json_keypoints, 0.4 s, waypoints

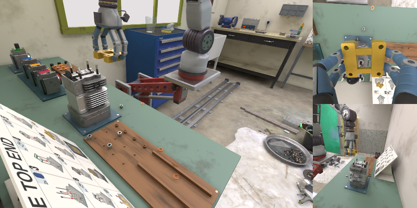R 189 -488 275, -1 -4 -100, 100 8 -2, 79, tips 19 -49 147, 18 46 147, -18 46 147, -18 -49 146. Camera 717 -840 445, -53 66 -53, 75 66 7
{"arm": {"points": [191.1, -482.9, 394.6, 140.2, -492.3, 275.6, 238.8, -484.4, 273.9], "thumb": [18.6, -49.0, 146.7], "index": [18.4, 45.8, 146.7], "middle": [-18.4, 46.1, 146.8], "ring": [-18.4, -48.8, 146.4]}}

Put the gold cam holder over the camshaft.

{"arm": {"points": [148.8, -570.8, 398.8, 105.9, -571.0, 279.2, 189.1, -570.5, 278.3], "thumb": [18.6, -30.9, 144.9], "index": [18.4, 17.8, 142.7], "middle": [-18.4, 17.0, 142.7], "ring": [-18.4, -16.7, 142.3]}}
